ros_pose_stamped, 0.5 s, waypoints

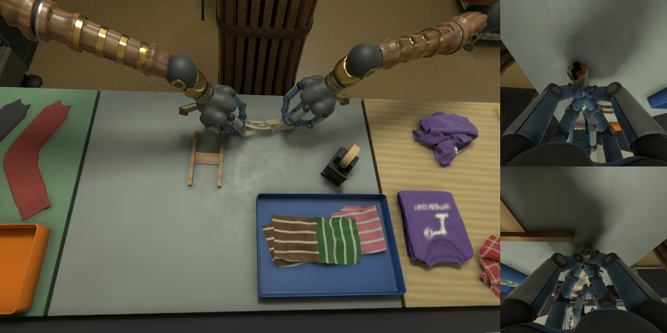R 370 -98 34, 1 51 -86, -70 61 36, 3, tips 0 -9 180, 13 4 180, -2 13 177, -15 2 179. L 353 69 59, 8 -49 -87, 61 71 -35, 4, tips 0 13 177, 12 -2 176, -1 -10 175, -9 1 174. Base. Camera 824 -112 800, -37 7 -93, 1 100 7
right_pose: {position: {x: 0.3703, y: -0.0976, z: 0.0339}, orientation: {x: -0.365, y: 0.893, z: 0.243, w: 0.103}}
right_gripper: {position: 0.0026}
right_thumb: {thumb_x: 0.0000, thumb_y: -0.0095, thumb_z: 0.1797}
right_index: {index_x: 0.0135, index_y: 0.0035, index_z: 0.1804}
right_middle: {middle_x: -0.0019, middle_y: 0.0127, middle_z: 0.1768}
right_ring: {ring_x: -0.0147, ring_y: 0.0015, ring_z: 0.1794}
left_pose: {position: {x: 0.3534, y: 0.0691, z: 0.0589}, orientation: {x: 0.304, y: 0.917, z: -0.231, w: 0.119}}
left_gripper: {position: 0.0039}
left_thumb: {thumb_x: 0.0000, thumb_y: 0.0130, thumb_z: 0.1768}
left_index: {index_x: 0.0116, index_y: -0.0015, index_z: 0.1756}
left_middle: {middle_x: -0.0007, middle_y: -0.0104, middle_z: 0.1751}
left_ring: {ring_x: -0.0090, ring_y: 0.0014, ring_z: 0.1739}
base: {forward: 0.0000, left: 0.0000, turn_left: 0.000}

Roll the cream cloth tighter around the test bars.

right_pose: {position: {x: 0.3703, y: -0.0975, z: 0.0339}, orientation: {x: -0.365, y: 0.893, z: 0.243, w: 0.103}}
right_gripper: {position: 0.0000}
right_thumb: {thumb_x: 0.0000, thumb_y: 0.0164, thumb_z: 0.1618}
right_index: {index_x: -0.0245, index_y: 0.0004, index_z: 0.1525}
right_middle: {middle_x: 0.0003, middle_y: -0.0159, middle_z: 0.1560}
right_ring: {ring_x: 0.0213, ring_y: 0.0004, ring_z: 0.1535}
left_pose: {position: {x: 0.3533, y: 0.0692, z: 0.0592}, orientation: {x: 0.304, y: 0.917, z: -0.230, w: 0.118}}
left_gripper: {position: 0.0000}
left_thumb: {thumb_x: 0.0000, thumb_y: 0.0066, thumb_z: 0.1734}
left_index: {index_x: 0.0015, index_y: 0.0004, index_z: 0.1695}
left_middle: {middle_x: -0.0003, middle_y: -0.0013, middle_z: 0.1699}
left_ring: {ring_x: -0.0022, ring_y: -0.0004, ring_z: 0.1699}
base: {forward: 0.0001, left: 0.0002, turn_left: 0.000}
